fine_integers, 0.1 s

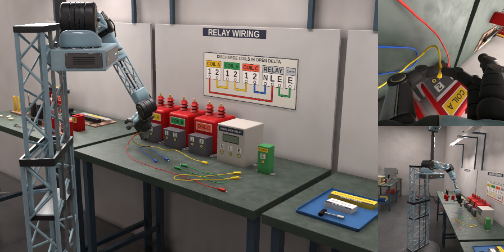R 217 667 81, -21 71 -67, -52 50 69, 5, tips 0 -17 159, 30 95 177, 0 11 161, -30 94 176. Base. Camera 459 -1898 763, 1 97 -24, 100 -1 0
21709,66736,8127,-9154,26922,12581,464,0,-1736,15854,3034,9471,17661,0,1058,16148,-3034,9407,17628,0,0,0

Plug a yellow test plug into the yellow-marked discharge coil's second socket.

22771,68035,6711,-9275,26947,12721,0,0,554,14249,3034,9463,17667,0,-2449,13196,-3034,9416,17603,-18,1,-4
